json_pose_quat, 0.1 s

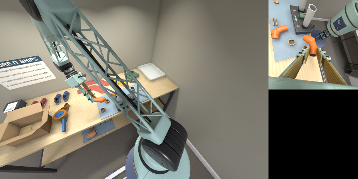R 656 91 217, -54 -15 -83, -72 59 37, 36. Base. Camera 39 155 856, 51 -47 -73, -68 -73 0
{"arm": {"position": [0.656, 0.091, 0.217], "rotation": [0.288, 0.448, -0.844, -0.064], "gripper": 0.036}, "base": [0.000, 0.000, 0.000]}

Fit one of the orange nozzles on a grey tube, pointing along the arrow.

{"arm": {"position": [0.649, 0.068, 0.245], "rotation": [0.261, 0.430, -0.851, -0.151], "gripper": 0.026}}
